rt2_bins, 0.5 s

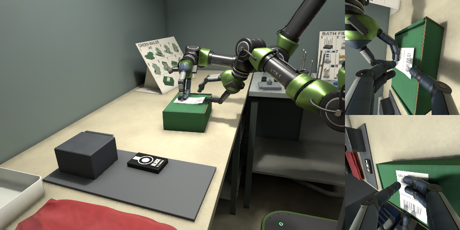R 589 -34 95, -2 63 -77, 4 -77 -63, 5, tips 0 -12 146, 12 10 146, -12 11 146. L 494 -32 109, 86 -14 -49, -50 -3 -87, 28, tips 0 23 145, 12 -21 147, -12 -22 147. Base. Camera 295 879 393, 32 -87 -37, -94 -33 -4

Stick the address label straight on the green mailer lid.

0 89 126 129 129 127 132 208 128 128 128 128 129 128 128 129 128 107 196 155 128 128 128 176 128 128 128 128 128 128 128 128 128 128 128 128
